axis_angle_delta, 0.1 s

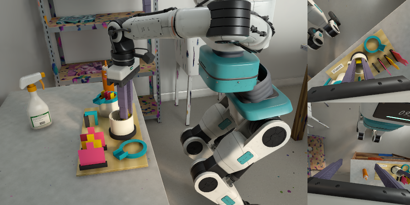R 348 -132 1048, 0 0 -100, 0 100 0, 128. L 454 280 811, 4 -2 -100, 43 90 0, 24. Base. Camera 420 1037 1239, -6 -88 -47, -99 9 -4

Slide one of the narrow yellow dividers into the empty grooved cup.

right position: 0.0 0.0 0.0
left position: 0.0 0.0 0.0; gripper: 3.0
base: 0.0 0.0 0.0
